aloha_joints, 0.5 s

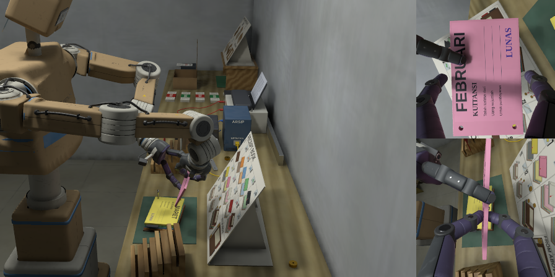R joints 89 16 -100 46 -62 50 144, 480 -89 213, -18 70 -69, 94 -9 -34, 0, tips 0 -8 145, 0 7 144. L joints 80 10 -111 105 -14 -61 101, 470 -42 192, 74 -44 -50, -31 43 -85, 119, tips 0 68 146, 0 -67 146. Torso joints 551. Base. Camera 510 -1379 859, 2 93 -37, 100 -1 2
[1.403, 0.182, -1.942, 1.831, -0.251, -1.072, 1.766, 0.94, 0.000, 0.068, 0.146, 0.000, -0.067, 0.146, 1.558, 0.276, -1.754, 0.809, -1.085, 0.870, 2.518, 0.00, 0.000, -0.008, 0.145, 0.000, 0.007, 0.144, 0.551, 0.000, 0.000, 0.000]

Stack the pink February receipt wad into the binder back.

[1.405, 0.183, -1.944, 1.834, -0.247, -1.072, 1.765, 0.69, 0.000, 0.058, 0.147, 0.000, -0.056, 0.146, 1.558, 0.276, -1.754, 0.808, -1.085, 0.871, 2.518, 0.00, 0.000, 0.021, 0.126, 0.000, -0.032, 0.116, 0.551, 0.000, 0.000, 0.000]
